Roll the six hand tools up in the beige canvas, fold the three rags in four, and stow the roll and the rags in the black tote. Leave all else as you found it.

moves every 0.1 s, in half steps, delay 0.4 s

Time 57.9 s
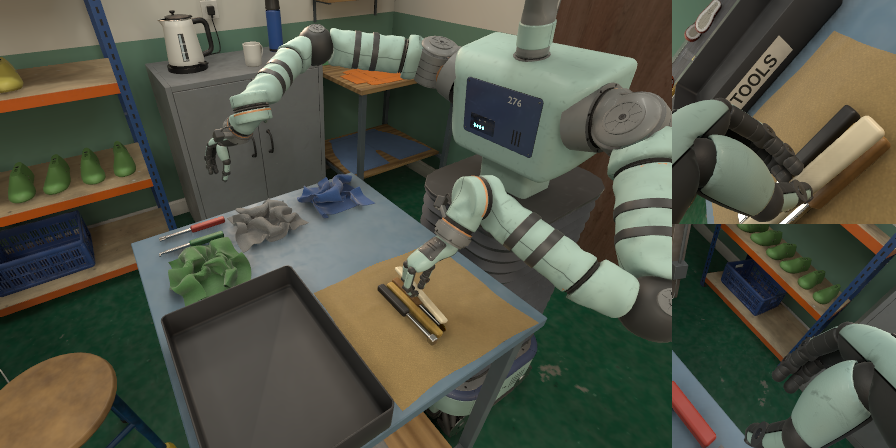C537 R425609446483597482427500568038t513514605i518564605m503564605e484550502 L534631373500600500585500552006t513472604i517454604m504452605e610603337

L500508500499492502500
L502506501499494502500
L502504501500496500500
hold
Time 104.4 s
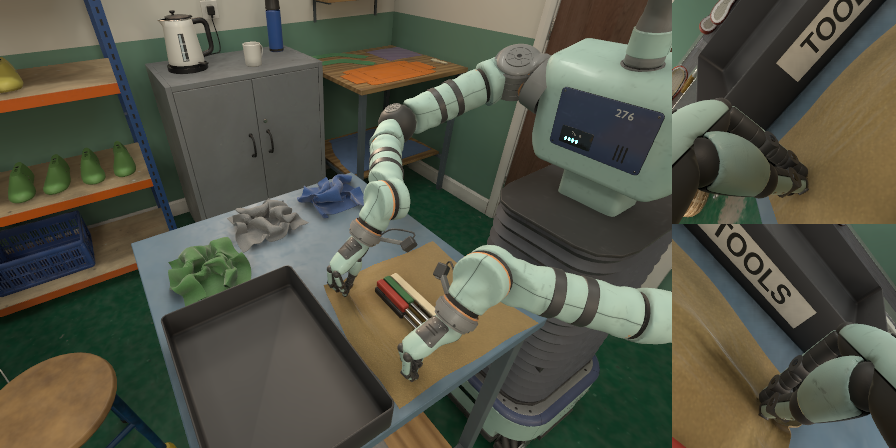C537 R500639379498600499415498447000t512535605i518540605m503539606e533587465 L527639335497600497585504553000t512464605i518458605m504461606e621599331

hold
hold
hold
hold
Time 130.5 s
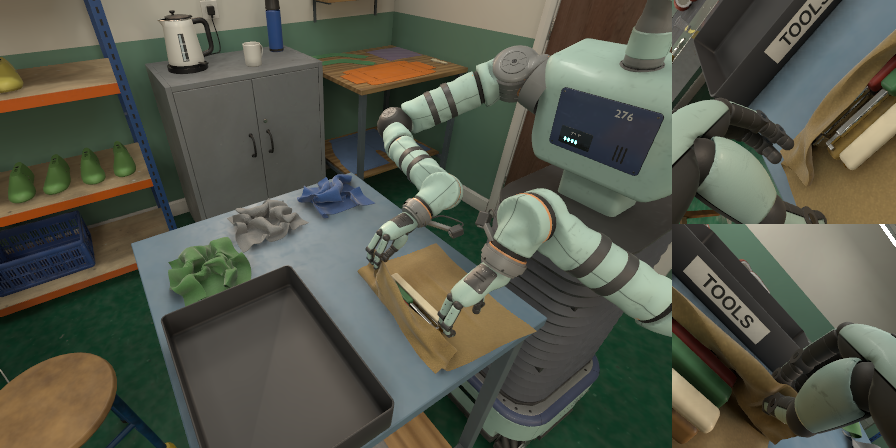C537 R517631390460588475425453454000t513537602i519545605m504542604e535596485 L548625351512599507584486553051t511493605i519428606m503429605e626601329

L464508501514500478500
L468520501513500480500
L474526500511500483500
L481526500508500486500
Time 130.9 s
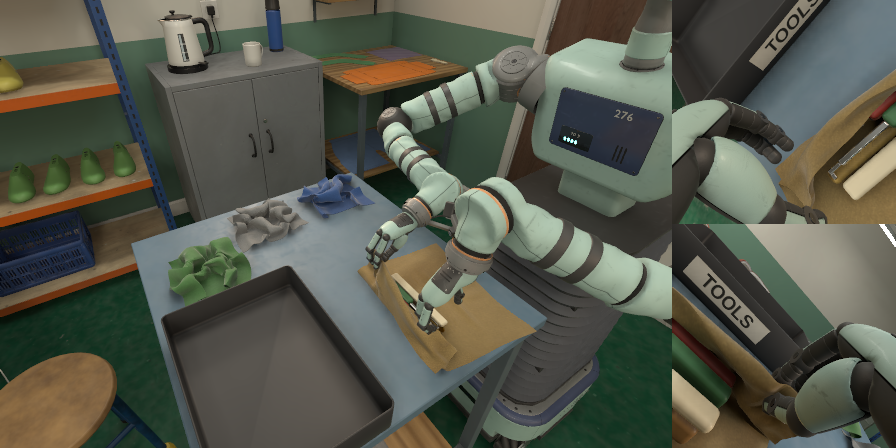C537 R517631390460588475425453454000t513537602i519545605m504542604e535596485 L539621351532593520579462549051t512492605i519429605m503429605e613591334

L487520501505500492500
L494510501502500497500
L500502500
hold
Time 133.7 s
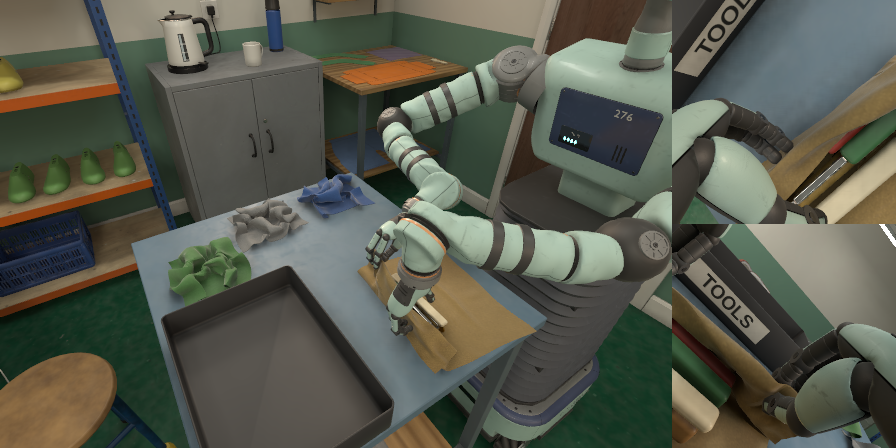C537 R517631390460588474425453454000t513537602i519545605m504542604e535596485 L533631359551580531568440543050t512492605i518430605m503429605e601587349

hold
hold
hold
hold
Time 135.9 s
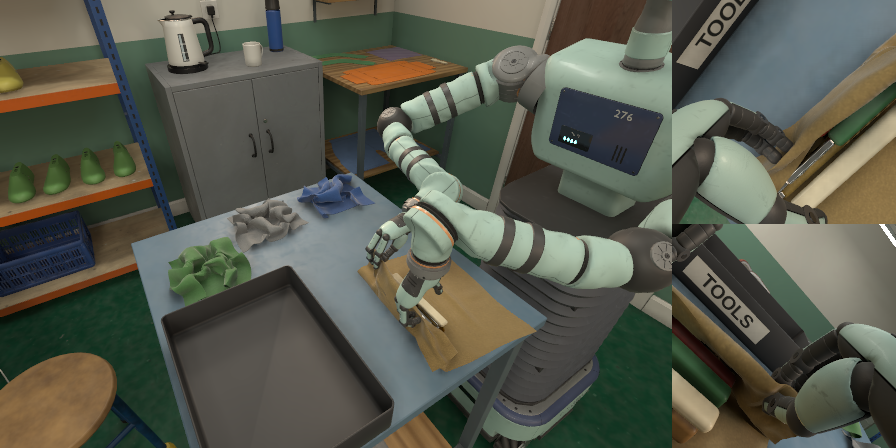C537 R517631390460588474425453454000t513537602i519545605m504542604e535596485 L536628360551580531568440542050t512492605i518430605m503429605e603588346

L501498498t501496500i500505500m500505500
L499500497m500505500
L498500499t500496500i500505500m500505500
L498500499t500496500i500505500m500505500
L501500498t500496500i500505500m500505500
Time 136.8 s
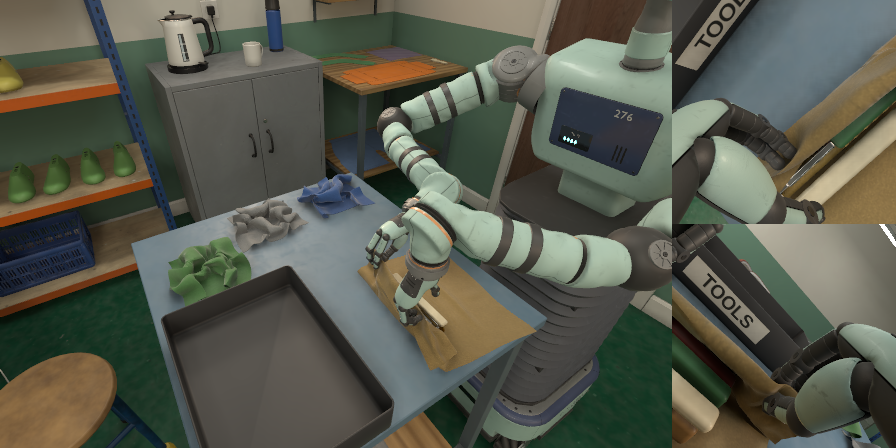C537 R517631390460588474425453454000t513537602i519545605m504542604e535596485 L535628360551580532568440542037t513487605i518437606m503437605e603588347

L501500498t500495500i500506500m500506500
L501500498t500494500i500506500m500506500
L499502497t500494500i500506500m500506500
L498500499t500494500i500506500m500506500
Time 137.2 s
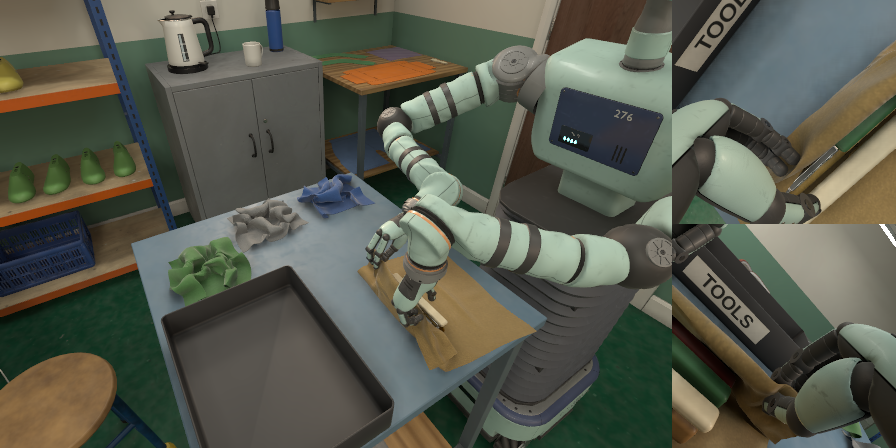C537 R517631390460588474425453454000t513537602i519545605m504542604e535596485 L534629359551580531568440542023t513481605i518446606m503445606e602587348

L500500500500500500500t500494500i500507500m500506500
L501500498t500494499i500507499m500506499
L499500497t500494499i500507498m500506499
L498500499t500494500m500506500
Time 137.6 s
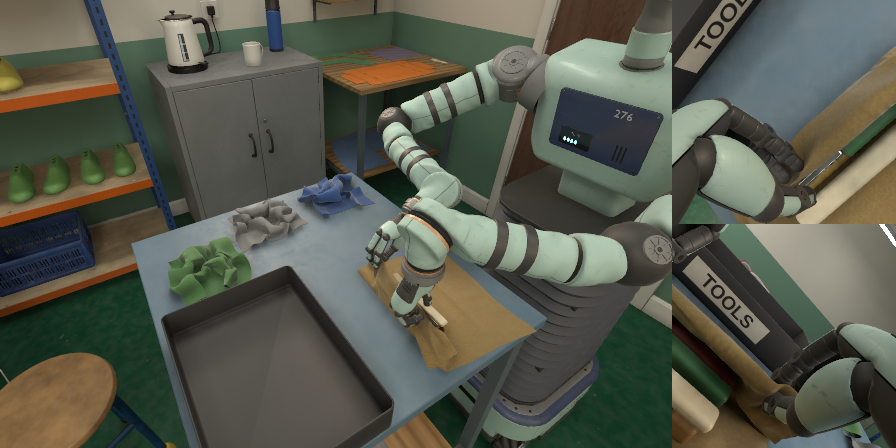C537 R517631390460588474425453454000t513537602i519545605m504542604e535596485 L533630359551580532568440542011t513475605i518452606m503451606e601587348

Li500504499m500505500
Lt500494500
Lt500492499
Lt500491499
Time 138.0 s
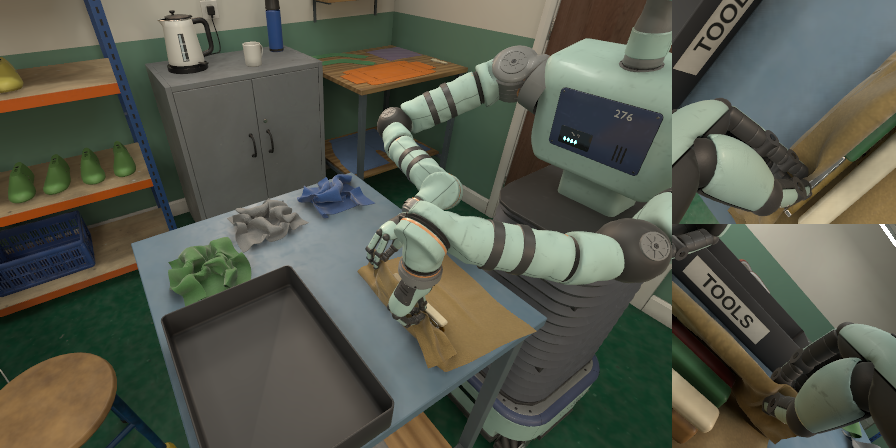C537 R517631390460588474425453454000t513537602i519545605m504542604e535596485 L532631358551580532568440542000t513469605i518458605m503459605e600586350

Lt501489497i498506498m500502499
Lt502483494i497512495m501505497
Lt503477491i497515493m501506496
Lm501505497
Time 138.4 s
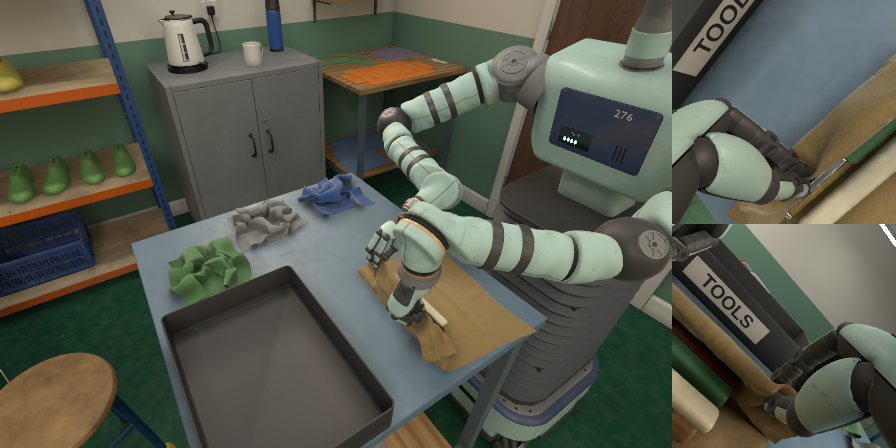C537 R517631390460588474425453454000t513537602i519545605m504542604e535596485 L532631358551580532568440542000t512467606i519458606m503462606e600586350

L504496500
hold
hold
hold
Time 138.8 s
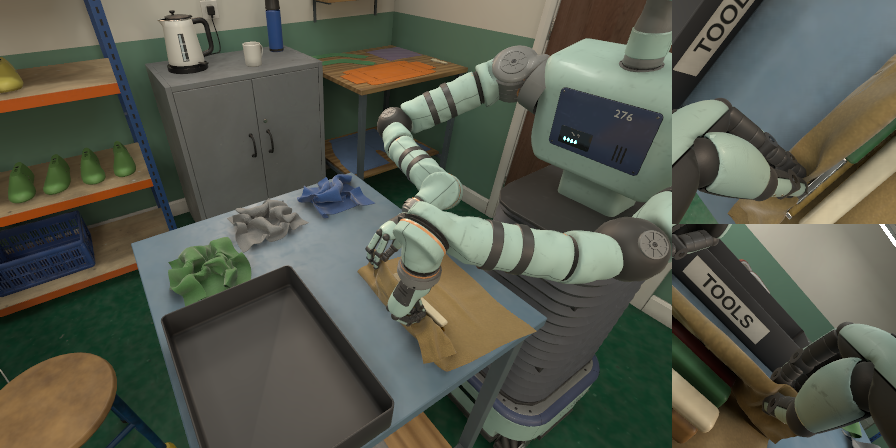C537 R517631390460588474425453454000t513537602i519545605m504542604e535596485 L532631358551580532568440542000t511465606i517458605m504463604e600586350

L506496501499500502500
L510494504498500503500
L510494504497500505500
L510496504497500505500
L510496504497498505500
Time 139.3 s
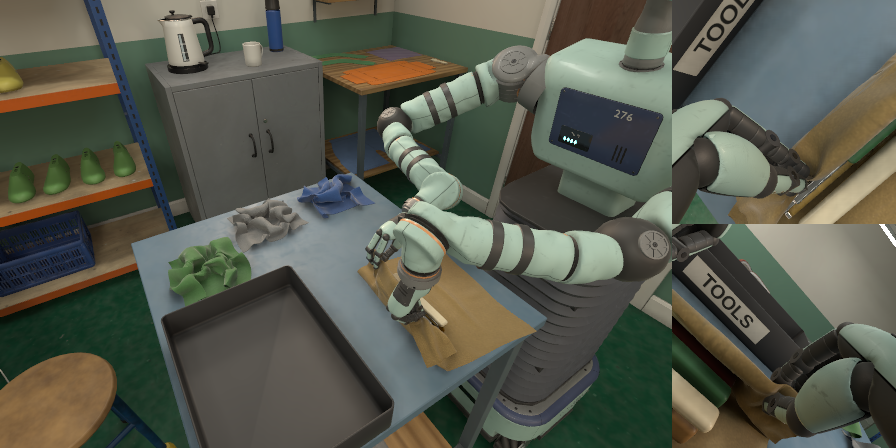C537 R517631390460588474425453454000t513537602i519545605m504542604e535596485 L532631358551580532568440542000t512464605i519459605m505463605e600586350

L508494503
L508494503498500503500
L508494505497500505500
L510494504499500506500
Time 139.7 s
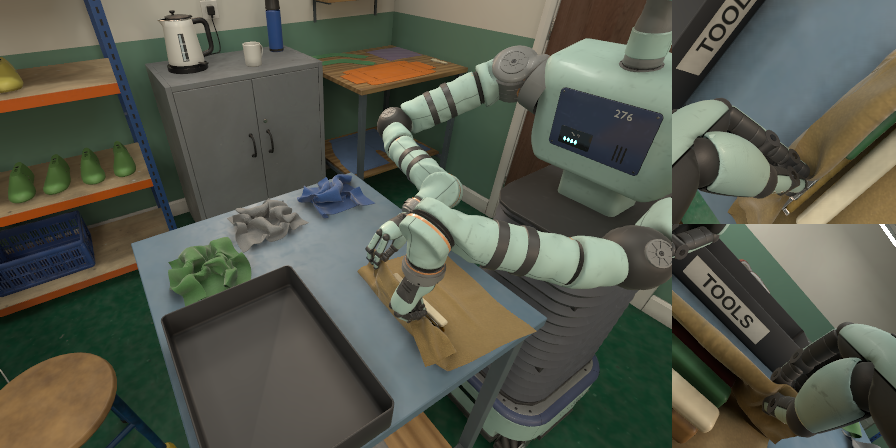C537 R517631390460588474425453454000t513537602i519545605m504542604e535596485 L533631359548582530570443544000t512464605i519459605m505463605e603588348

L508494503499500506500
L508496503497500505500
L508496503
L507494504498500503500
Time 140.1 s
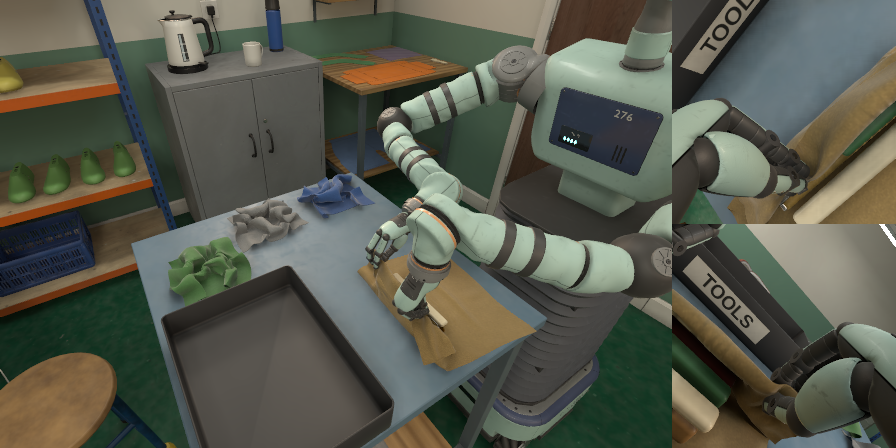C537 R517631390460588474425453454000t513537602i519545605m504542604e535596485 L534630360545585528571447545000t512464605i519459605m505463605e604590346

L508494505497500505500
L510496504497500505500
L510498504497500505500
L510498504497500505500
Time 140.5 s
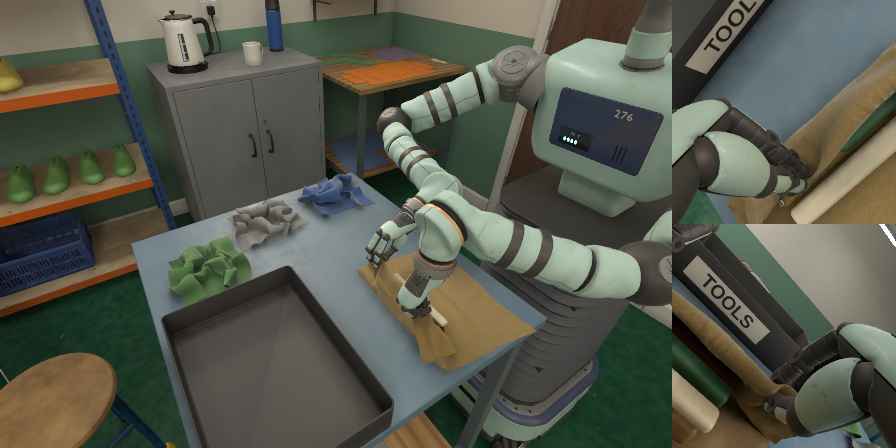C537 R517631390460588474425453454000t513537602i519545605m504542604e535596485 L535630360542587527573450546000t512464605i519459605m505463605e606592344

L508496503497500505500
L508496503497500505500
L508498505498500503500
L508498505498500503500
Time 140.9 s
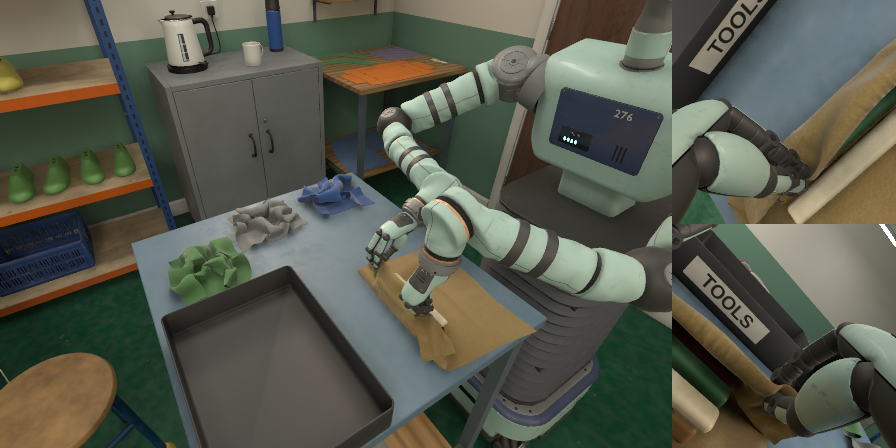C537 R517631390460588474425453454000t513537602i519545605m504542604e535596485 L536630361539589524575454547000t512464605i519459605m505463605e608594342

L510498504497500505500
L510498504497500505500
L508498505497500505500
L508498505497500505500
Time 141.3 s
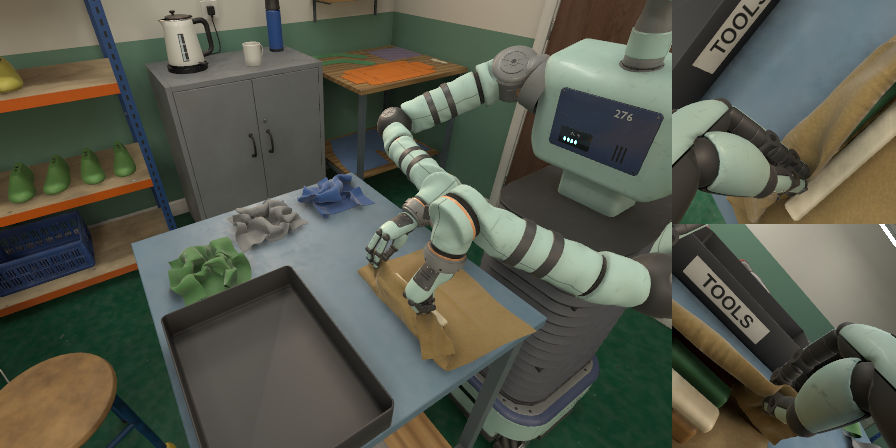C537 R517631390460588474425453454000t513537602i519545605m504542604e535596485 L538630362536591522577458548000t512464605i519459605m505463605e610595341

L510496504498500503500
L510496504498500503500
L507498504497500505500
L506498501
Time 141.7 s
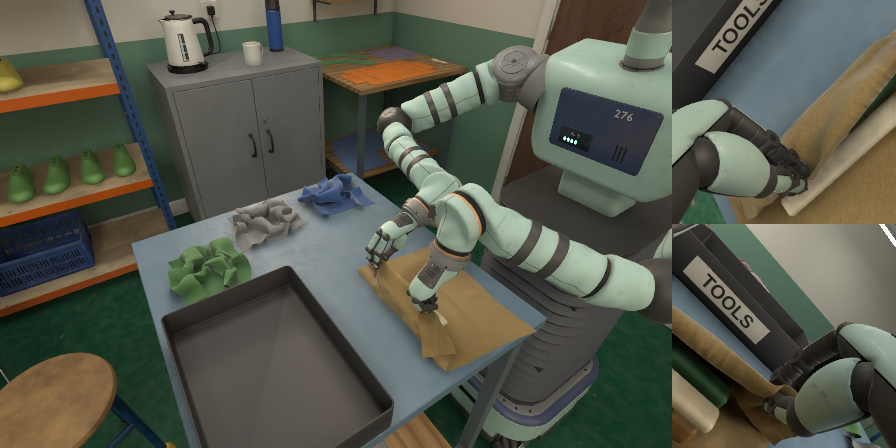C537 R517631390460588474425453454000t513537602i519545605m504542604e535595485 L539630362532592520578462549000t512464605i519459605m505463605e612597340

hold
hold
hold
R507498504
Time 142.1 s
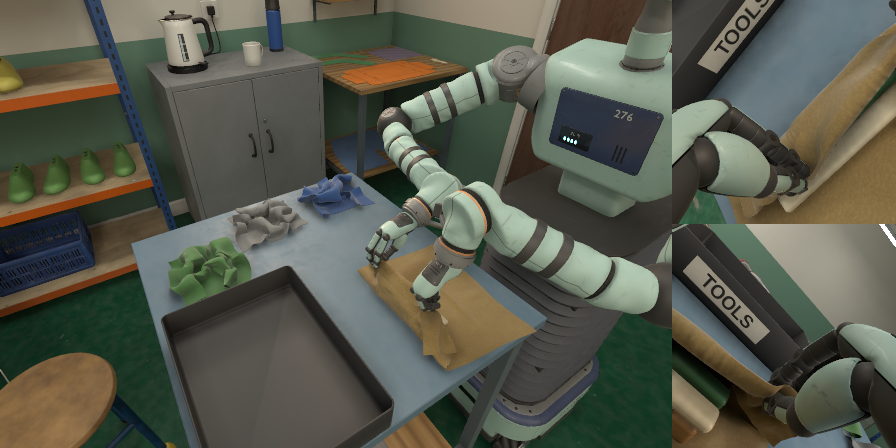C537 R517631390460588474425453454000t513537602i519545605m504542604e535595485 L540631363529594518579466550000t512464605i519459605m505463605e613598339

R511500505
R513500506
R510498506
R507498504502500501500
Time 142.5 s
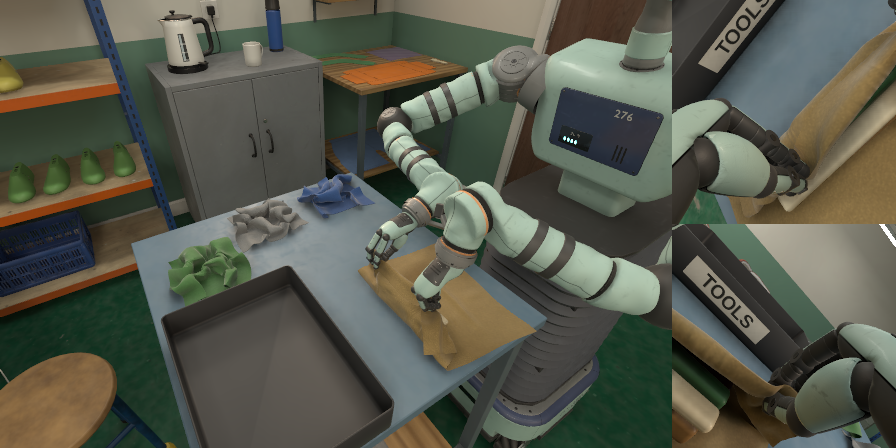C537 R517631390460588474425453454000t513537602i519545605m504542604e535596485 L540631363529594518580466550000t512464605i519459605m505463605e614598339

hold
hold
hold
Rt503523488i498483491m500495497
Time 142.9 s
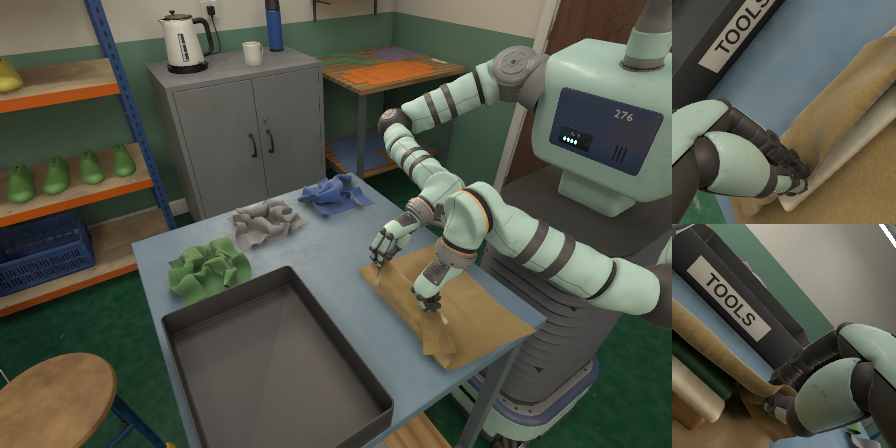C537 R519631391460588475425452454000t513537602i519545605m504542604e535597486 L540631363529594518580466550000t512464605i519459605m505463605e614598339

Rt501505497i499497498m500506500
Rt500484502i500514500m500514501
Rt501476502i500520500m501517501
Rt501475502i500520500m500517501
Rt500487500i500510500
hold
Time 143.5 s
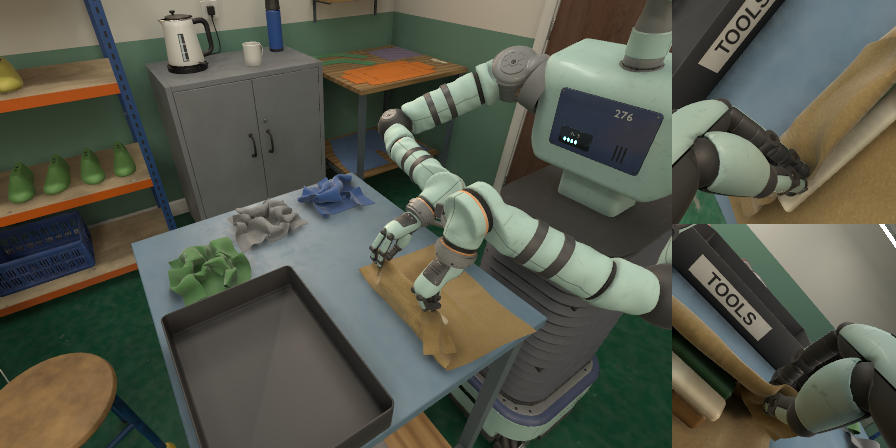C537 R519631392460588475425453453000t512537602i518546605m503544604e535597486 L540631363529594518580466550000t512464605i519459605m505463605e614598339

hold
Ri500499500
hold
hold
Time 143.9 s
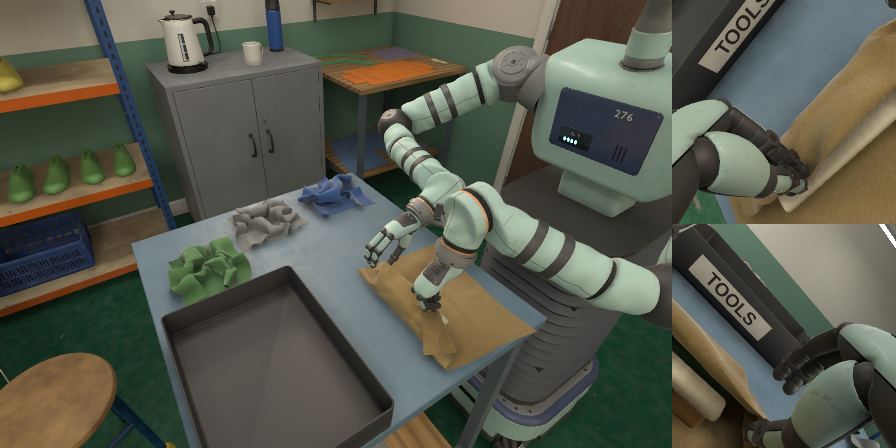C537 R519631392460588475425453453039t513513604i518566605m503564605e535597486 L540631363529594518580466550000t512464605i519459605m505463605e614598339

hold
R502488501502500497500 L503496502500500504500
R501478503504500493500 L507496504499500506500
R499474502505500492500 L510498504497500505500
R499472502505500492500 L510498504496500507500
R499472502505500492500 L508496505496500507500
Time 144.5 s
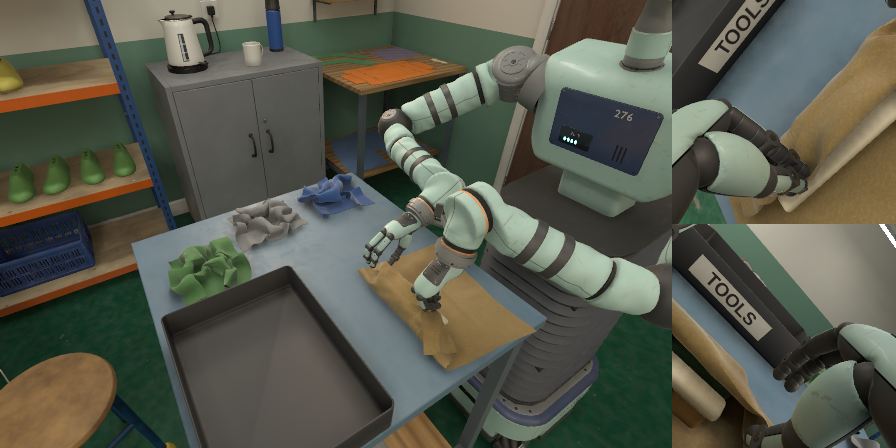C537 R519631392460588475425453453041t513512604i518566605m503566605e535597486 L540631363529594518580466550000t512464605i519459605m505463605e614598339

R499474502506500490500 L507498504497500505500
R497478501506500490500 L508498503497500505500
R497480501505500492500e491478492 L508498503497500505500
R498482499505500492500 L507498504498500503500
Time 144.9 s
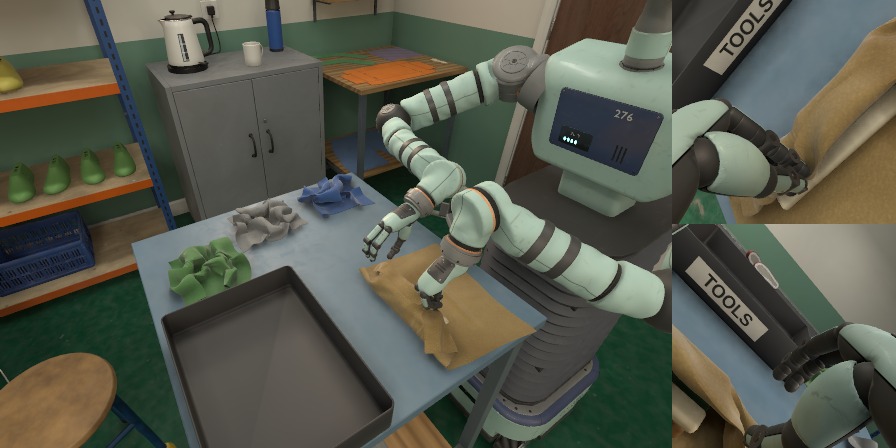C537 R519626392466592479422460451041t513512604i518566605m503566605e534594486 L541631364524596515581472551000t512464605i519459605m505463605e616600338

R498486499506500490500 L505496503498500503500
R496490500506500490500 L506496501
R493492500505500492500 L506498501499500502500
R494492499505500492500 L505498503499500502500
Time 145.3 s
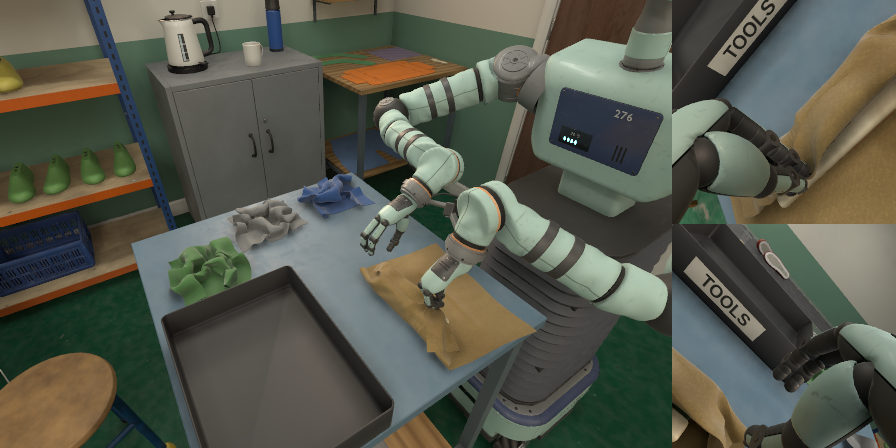C537 R518622392473595483420468450041t513512604i518566605m503566605e532589485 L542631364520597513582476552000t512464605i519459605m505463605e617601337

R496492500505500492500 L505498503499500502500
R496492500505500492500 L506498501499500502500
R496492500506500490500 L506498501498500503500
R494492499506500490500 L505498503
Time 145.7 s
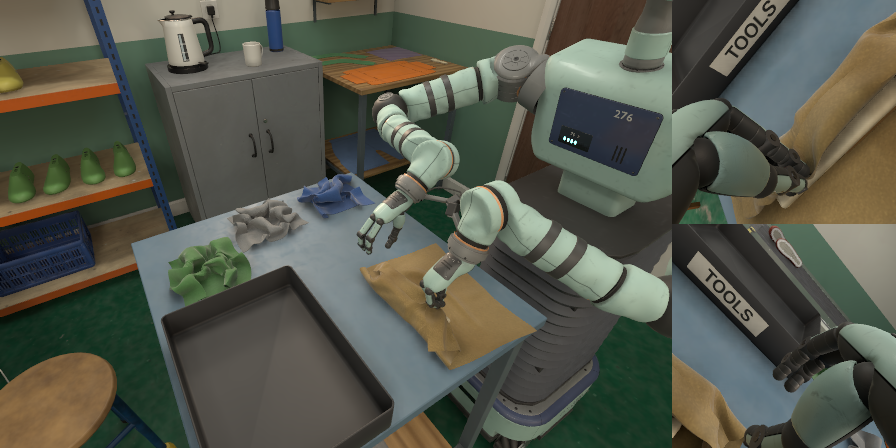C537 R517621392480597487418476448041t513512604i518566605m503566605e531586484 L543631365519598512583478552000t512464605i519459605m505463605e618602337

R494490499505500492500 L505498503499500502500
R496492500505500492500 L505498503499500502500
R497492498505500492500 L505498503499500502500
R496492500505500492500 L506498501499500502500
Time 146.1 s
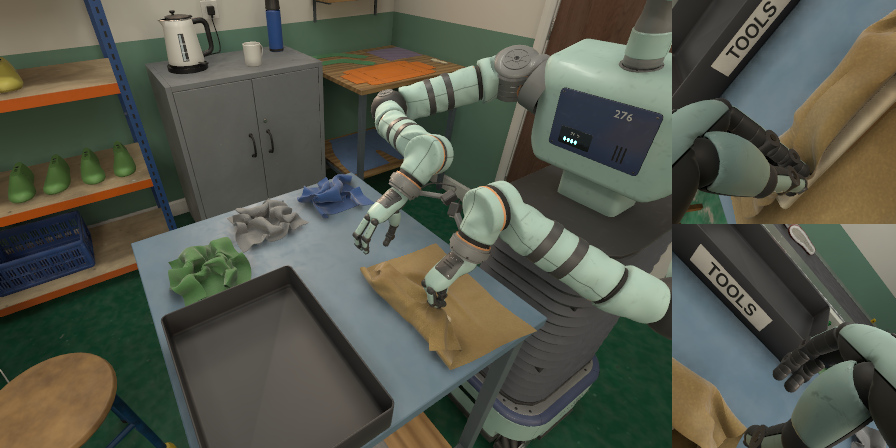C537 R515620392488599492416486447041t513512604i518566605m503566605e530583482 L543632365517598510583480552000t512464605i519459605m505463605e619603337

R496492500505500492500 L506498501499500502500
R496492500507500493500 L505498503499500502500
R498492499506500494500 L505498503499500502500
R500496500502500497500
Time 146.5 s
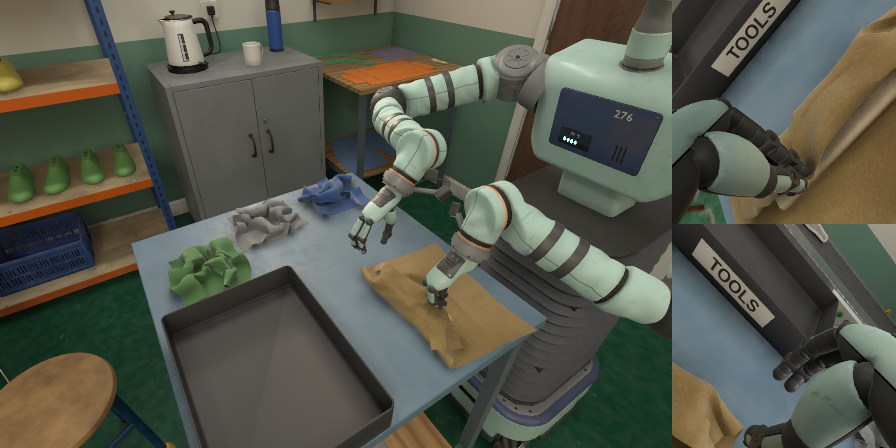C537 R514619392494600496416493447041t513512604i518566605m503566605e529581481 L544632366516598510583481552000t512464605i519459605m505463605e619603337

hold
R502496501
L503496499
Rt500498500i500503500m500502500
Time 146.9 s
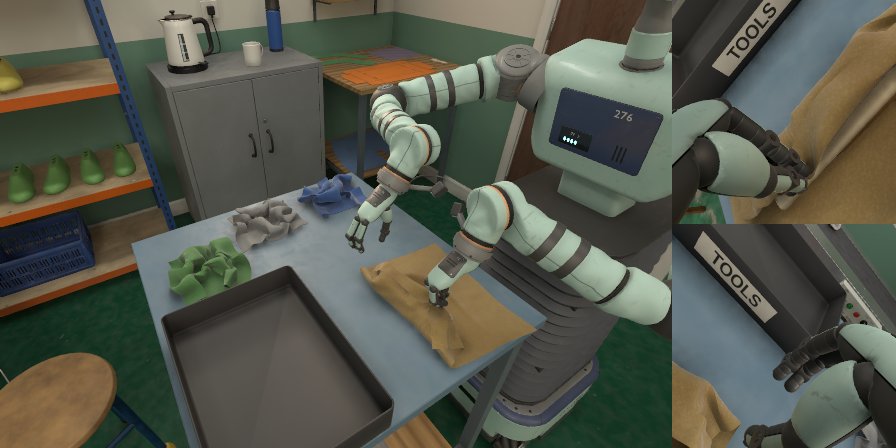C537 R513618392500600500415500447041t513512604i518566605m503566605e529579479 L544632366515598509583483552000t512464605i519459605m505463605e620604337

R502496497502500497500 L502496501498500503500
R503498492504500493500i500502500m500502500 L500494500496500507500
R503498488506500490500 L499494497495500508500
R501496487507500488500 L499494497494500510500
R501496487507500488500 L499494497494500510500
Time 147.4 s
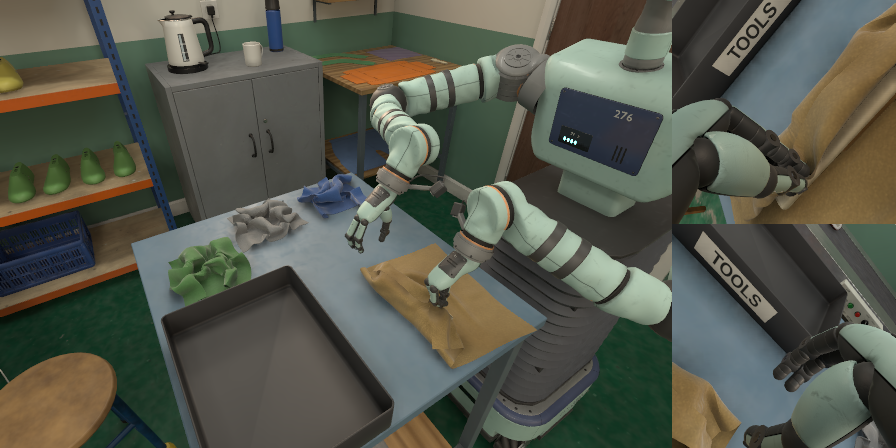C537 R513618392500600500415500447043t513512604i518567605m503567605e529579479 L544632366514599509583483552000t512464605i519459605m505463605e620604337

R502496485507500488500 L498494499494500510500
R502496485507500488500 L498494499494500510500
R502498485507500488500 L498494499494500510500
R501498487507500488500 L498494499494500510500
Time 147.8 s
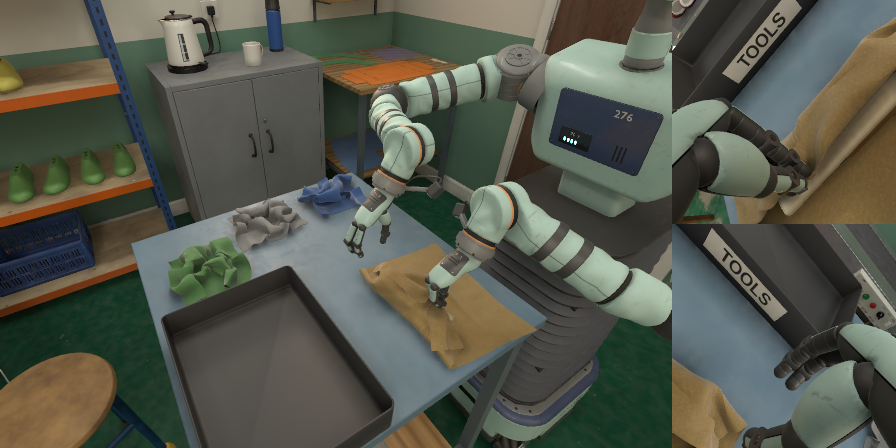C537 R513618389509599505416510447045t513511604i518568605m503568605e529578475 L544631365508600504584491553000t512464605i519459605m505463605e621604336

R504498486507500488500 L499494497494500510500
R505500484506500490500 L499494497493500512500
R506502483506500490500 L498494499494500513500
R507502481507500488500 L497496498494500510500
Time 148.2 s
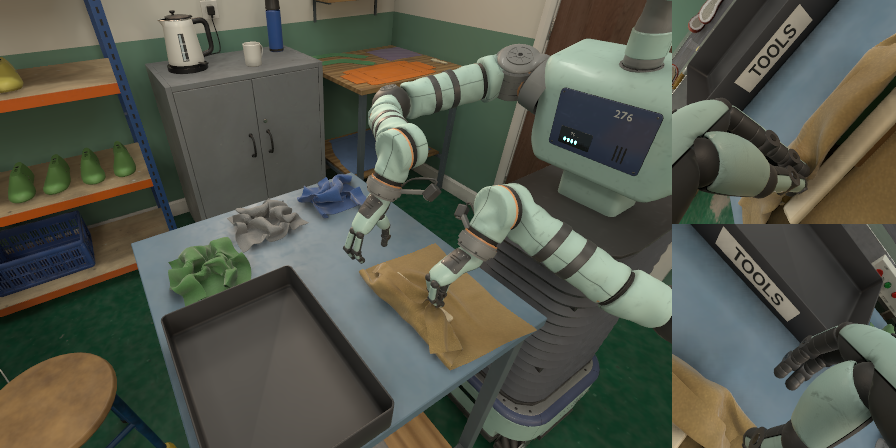C537 R513619386518598511417521448045t513511604i518568605m503568605e529577469 L542631365500600500585500553000t512464605i519458605m505463605e622605336

R507504481507500488500 L497496498494500510500
R508508479507500488500 L497496498493500512500
R509508478507500488500 L497496498493500512500
R512510477507500488500 L497496498493500512500
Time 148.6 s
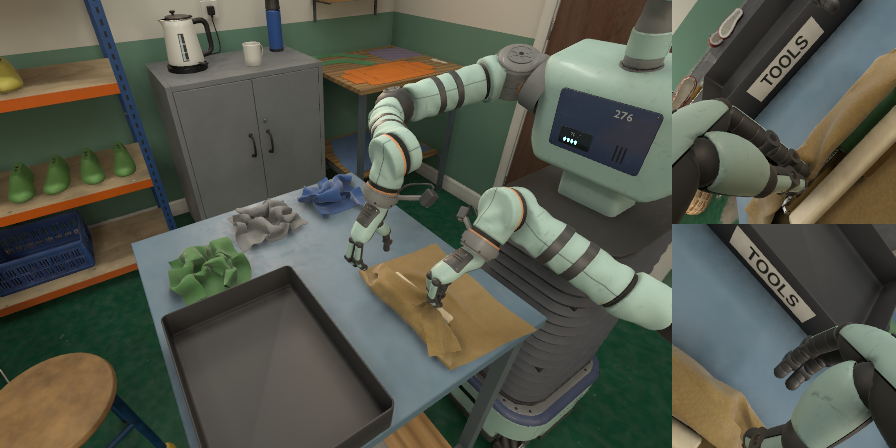C537 R514619382527595516420531449045t513511604i518568605m503568605e530576462 L541630364492600495584510553000t512464605i519458605m505463605e623606335

R512510477506500490500 L497496498493500512500
R512510477506500490500 L498496496493500512500
R512510477507500488500 L497496498493500512500
R510510476507500488500 L495496497493500512500
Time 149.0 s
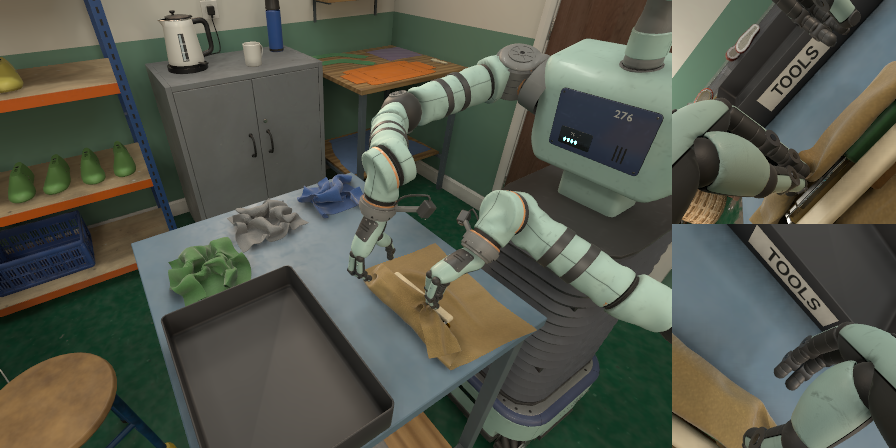C537 R516622377536591522423542452045t513511604i518568605m503568605e533575454 L540630363483598489583520552000t512464605i519458605m505463605e624606335

R510510476506500490500 L495496497493500512500
R509508482505500492500 L497496498494500510500
R510506487504500493500 L498498499496500507500
R508502495 L500498500498500503500
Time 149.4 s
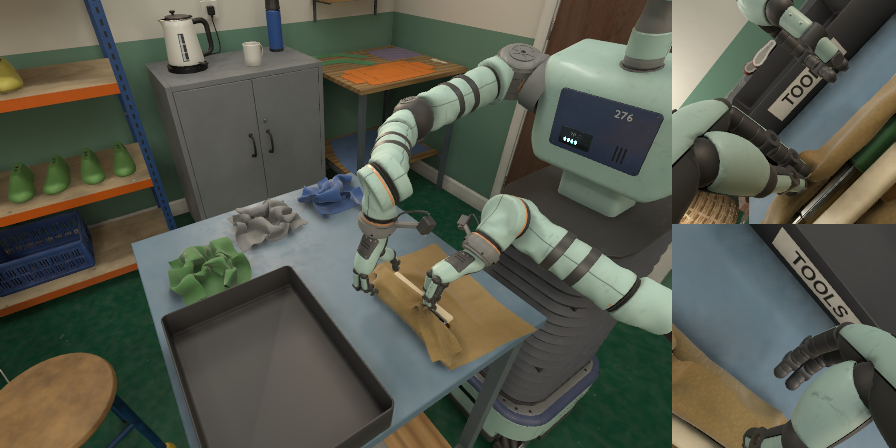C537 R518624372544585528428552455045t513511604i518568605m503568605e538575444 L538630362475595484581530551000t512463605i519458605m505463605e626607334

hold
hold
hold
hold
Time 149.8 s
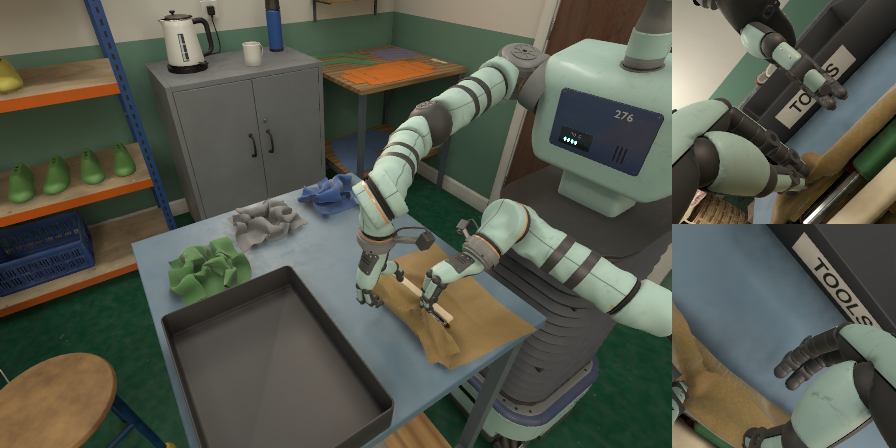C537 R520627368550581531432559457045t513511604i518568605m503568605e545574433 L537630361469593480579537549000t512463605i519458605m505463605e626607334

L501496503
R503498507
hold
hold
hold
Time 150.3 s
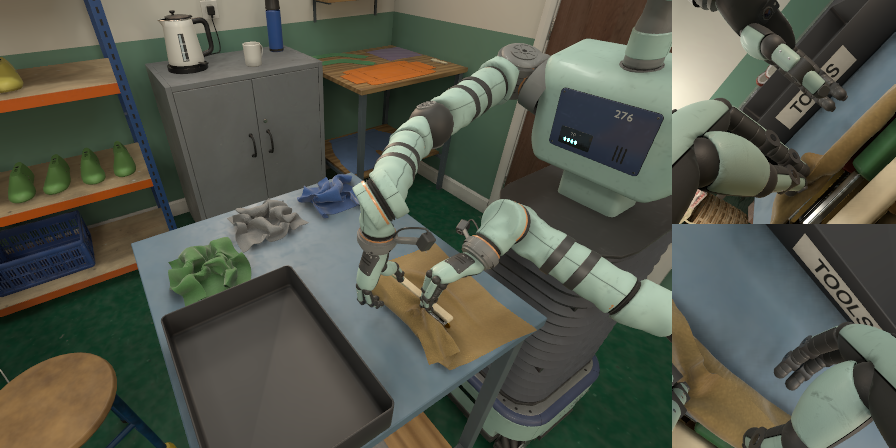C537 R520627368550581531431558457045t513511604i518568605m503568605e545574433 L537630361469593480579537549000t512463605i519458605m505463605e627607334

R505500503 L498496499
R510506504 L495494497
R511508502 L493494496
R510510504 L493494496
R510510504 L493494496
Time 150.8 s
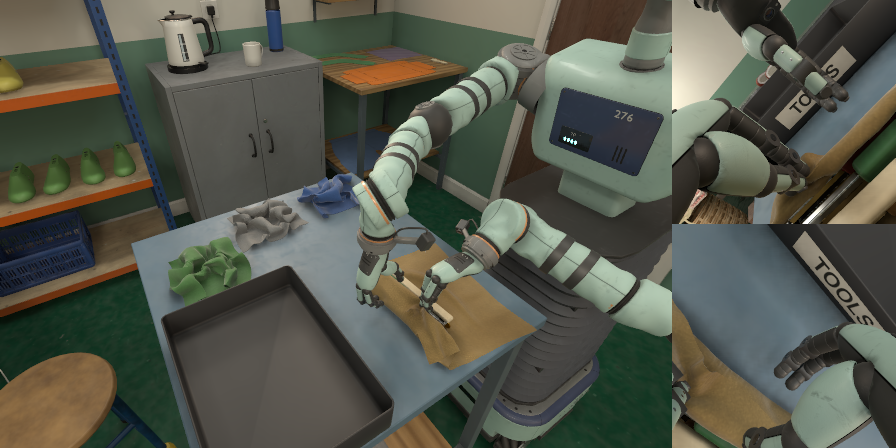C537 R520627368550581531431558457045t513511604i518568605m503568605e545574433 L537630361469593480579537549000t513463605i519458605m505463605e626607334

R508508503 L494494499
hold
R505498503
L502496501
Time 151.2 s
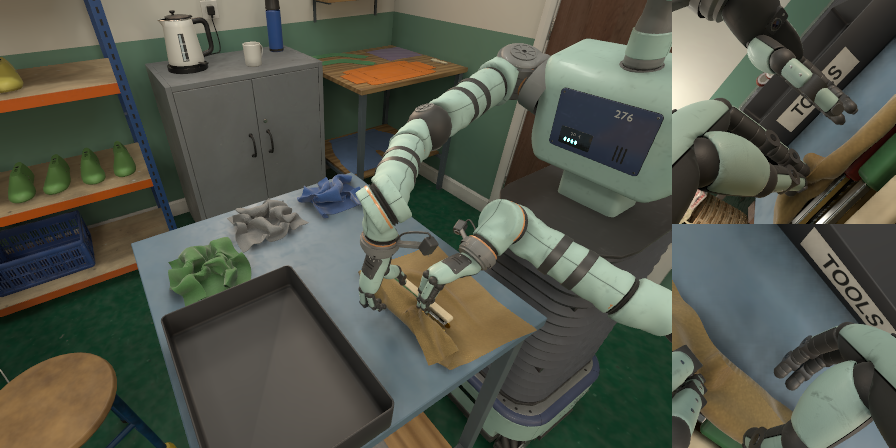C537 R521629368550581531431558457045t513511604i518568605m503568605e545576434 L535629360469593480579537549000t513463605i519458605m505463605e625606334

hold
hold
L502492501499500502500
L502486501498500503500
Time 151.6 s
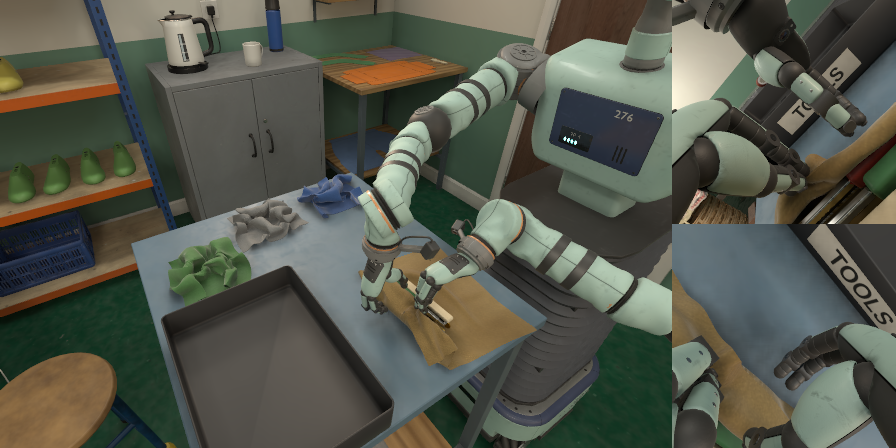C537 R522631368550581531431558457045t513511604i518568605m503568605e545577434 L534629360469593480579537549000t513463605i519458605m505463605e625606334

L502484501498500503500
L503484502498500503500
R502496504 L502484504
L501484503498500503500
hold
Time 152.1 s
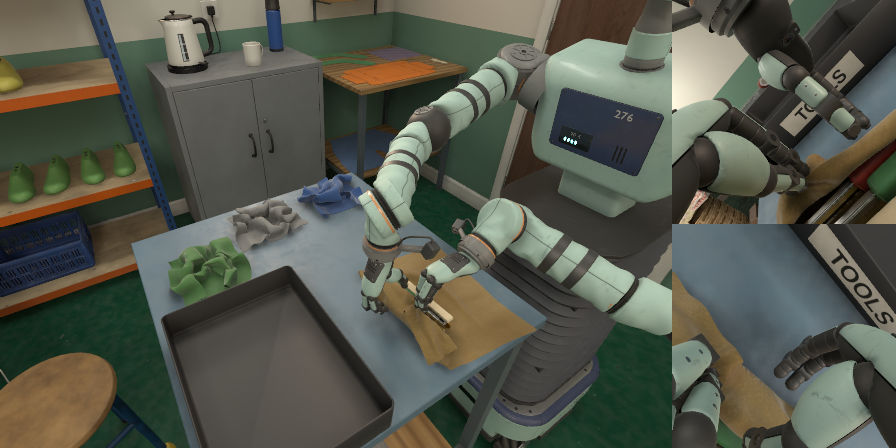C537 R522631368550581531431558457045t513511604i518568605m503568605e545577434 L534627359467592479578539549000t513463605i519458605m505463605e625606334

hold
hold
hold
R508496503
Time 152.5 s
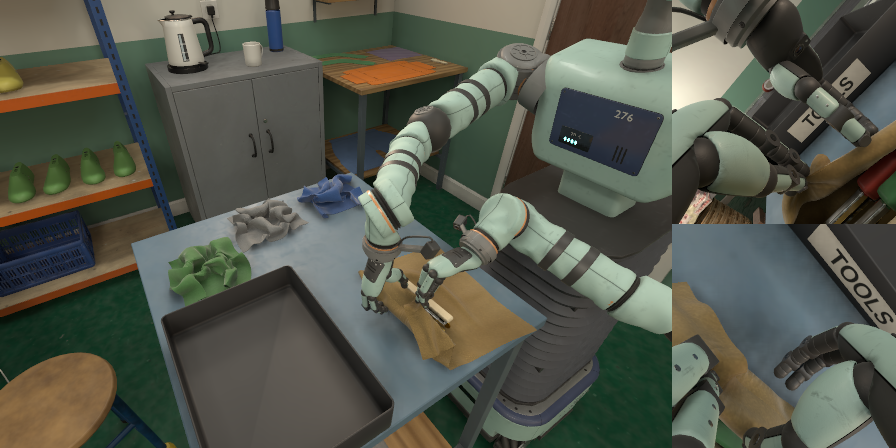C537 R522631368550581531431558457045t513511604i518568605m503568605e545577434 L534624360466591478577541549000t513463605i519458605m505463605e625606334

R512498500
R514498500
R514498500
R512498503
R513498506
